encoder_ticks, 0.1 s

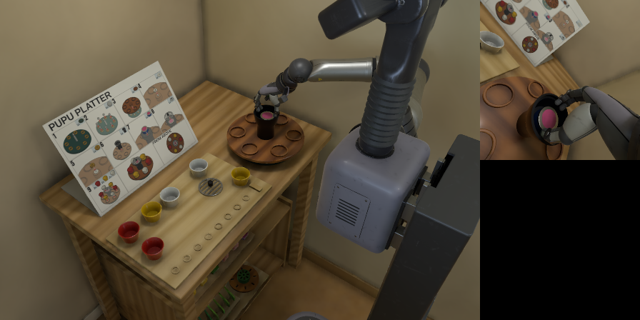R joints 62 85 109 110 65 50 -146, 491 -326 146, 0 0 -100, 100 0 0, 46, tips 13 9 104, 20 68 105, 5 68 106, -8 35 51. Torso joints 809. Base. Camera -109 624 975, 44 -59 -68, -80 -60 0
2750,3012,3287,3300,2786,2613,382,46,13,9,104,20,68,105,5,68,106,-8,35,51,809,0,0,2048

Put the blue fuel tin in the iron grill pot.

2760,3015,3294,3304,2798,2627,376,47,13,10,104,20,69,105,5,68,106,-8,34,53,809,0,0,2048
